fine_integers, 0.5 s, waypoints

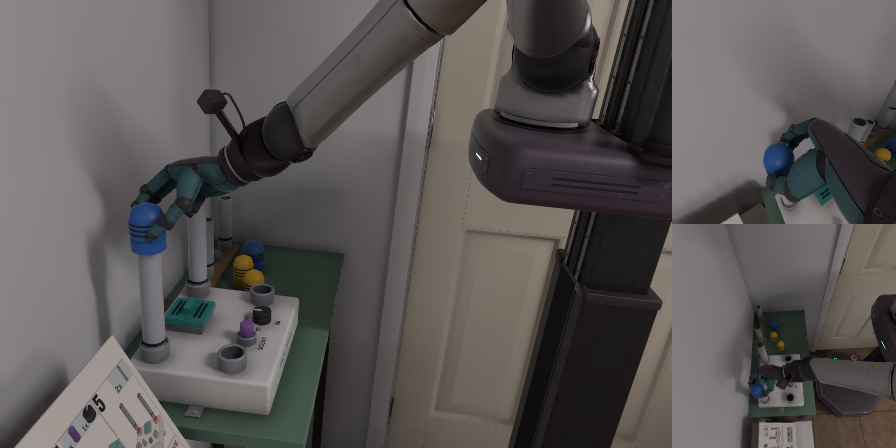R 600 193 277, 48 47 -74, 71 -71 1, 40, tips 19 19 124, 25 74 125, 6 73 124, -10 43 56, -22 42 51. Base. Camera 295 868 584, 7 -92 -38, -99 -10 8
59997,19277,27742,-24987,-10396,-9720,3997,1933,1871,12437,2498,7390,12537,650,7346,12449,-984,4308,5602,-2179,4156,5069,0,0,0

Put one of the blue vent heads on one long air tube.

59840,19430,26351,-25056,-10397,-9536,2510,2062,6465,10614,2150,4941,11845,479,5173,11689,-1007,4256,5590,-2106,4079,5109,13,16,2
